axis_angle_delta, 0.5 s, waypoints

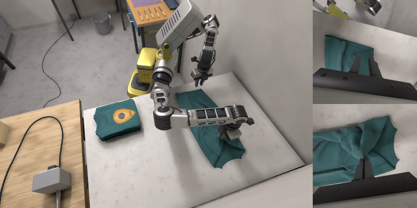R 402 -433 73, 1 0 -100, 50 -87 0, 3. L 272 -117 77, 0 -1 -100, 88 47 -1, 22. Base. Camera 165 -817 856, -13 55 -83, 98 18 -3

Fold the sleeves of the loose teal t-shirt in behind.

right position: -1.3 -0.7 -0.8; rotation: -0.47 0.88 -0.09 0.1; gripper: 0.4
left position: 0.0 0.0 0.0; rotation: 0.41 0.85 0.34 0.1
base: 0.0 0.0 0.0
